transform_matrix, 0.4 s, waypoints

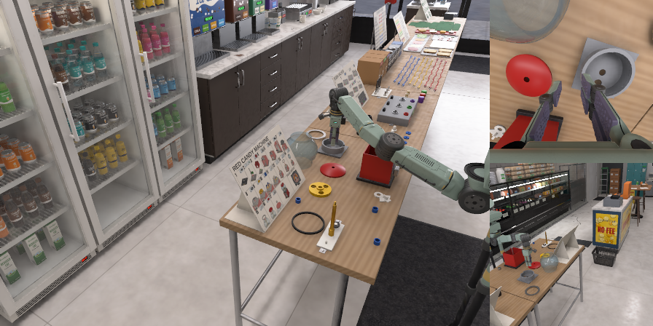R 857 -232 107, 0 0 -100, 23 -97 0, 34. Base. Camera 421 1386 998, 44 -73 -53, -87 -50 -3
matrix: 0.972 0.234 0.001 0.857 0.234 -0.972 0.004 -0.232 0.002 -0.004 -1.000 0.107; gripper: 0.034
base: 0.000 0.000 0.000

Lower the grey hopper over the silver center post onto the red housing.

matrix: 0.972 0.234 0.002 0.857 0.234 -0.972 0.004 -0.231 0.003 -0.003 -1.000 0.108
base: 0.011 -0.018 0.000
